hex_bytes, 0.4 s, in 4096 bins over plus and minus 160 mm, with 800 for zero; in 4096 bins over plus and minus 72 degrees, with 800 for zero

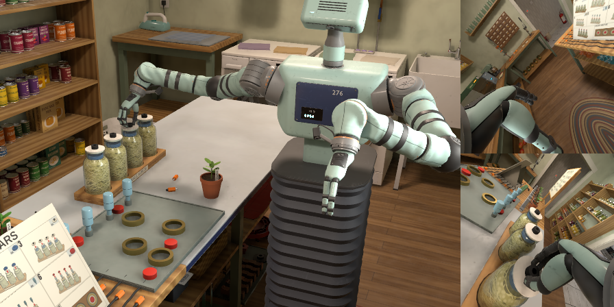R -371 706 1960, -1 100 -3, -68 -3 -74, 20, tips 13 23 104, 17 56 106, 3 55 105. L 243 579 1108, 0 100 0, 34 0 94, 81, tips 13 10 103, 18 -89 104, 3 -90 105. Base. Camera 901, 1 39 92, 100 -2 0

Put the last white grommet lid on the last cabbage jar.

82A8217B48018027F19F280A7BA8048048397FF8028127FF800800800800800800000800800800800800800800800800800800800
